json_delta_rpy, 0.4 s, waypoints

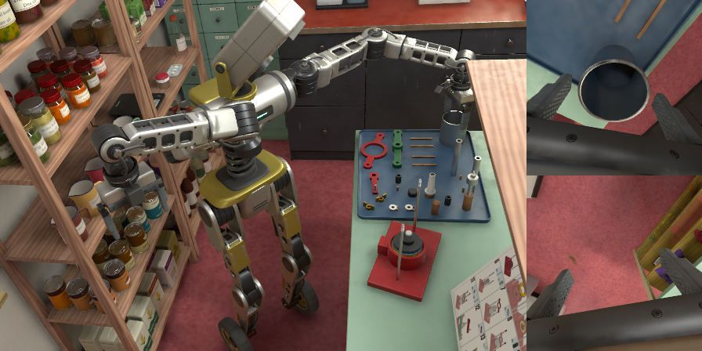R 282 -436 1271, 0 0 -100, 0 100 0, 110. L 294 673 984, 0 0 -100, -90 44 0, 103. Base. Camera 1108 -613 2031, -65 39 -65, 60 79 -11

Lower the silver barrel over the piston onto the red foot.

{"right": {"position": {"x": 1.0, "y": -0.2, "z": 0.2}}, "left": {"position": {"x": -0.1, "y": 0.5, "z": -12.4}, "rotation": {"roll": 0.2, "pitch": 0.0, "yaw": -0.3}}}
